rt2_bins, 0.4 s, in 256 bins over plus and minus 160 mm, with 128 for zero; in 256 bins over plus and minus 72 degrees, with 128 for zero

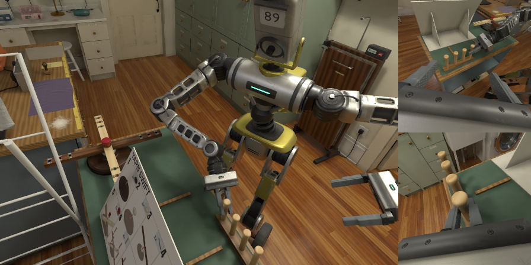R 443 106 92, 52 67 -53, 79 -62 0, 17. L 352 365 285, 41 -77 -49, -90 -43 -7, 110. Base. Camera 873 288 783, -63 -45 -63, -62 79 5

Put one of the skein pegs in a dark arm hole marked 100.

0 132 115 159 128 128 124 252 128 128 128 128 128 128 0 128 128 128
